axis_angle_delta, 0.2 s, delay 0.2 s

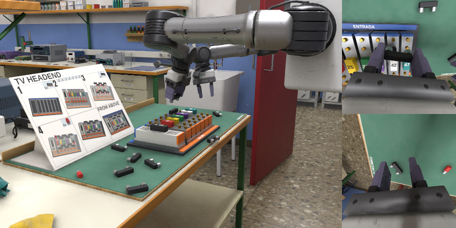R 483 -270 126, -19 2 -98, 94 30 -18, 39. L 546 -87 154, 30 -10 -95, -15 -99 6, 54. Base. Camera -74 1098 417, 46 -85 -25, -88 -47 -1

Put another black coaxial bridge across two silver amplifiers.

right position: -1.3 -6.2 -4.4; rotation: 0.04 -0.42 0.91 16.9
left position: 1.7 -1.1 -2.1; rotation: 0.26 0.88 0.39 14.1; gripper: 4.4
base: 0.0 0.0 0.0
